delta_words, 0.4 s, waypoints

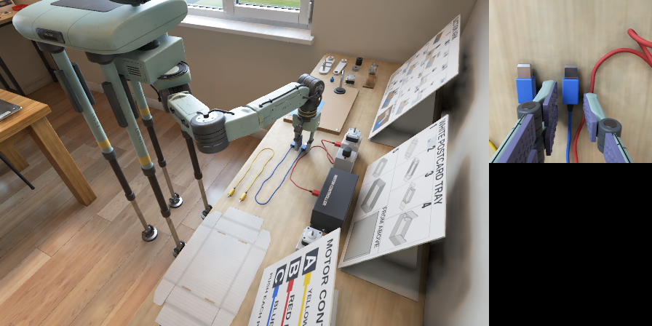R 184 723 831, 1 100 1, 86 0 -51, 26. Base. Camera 750, -4 69 72, 100 5 0

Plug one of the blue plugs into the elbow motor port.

R down 4 tipaway 0 close 26 B500500500
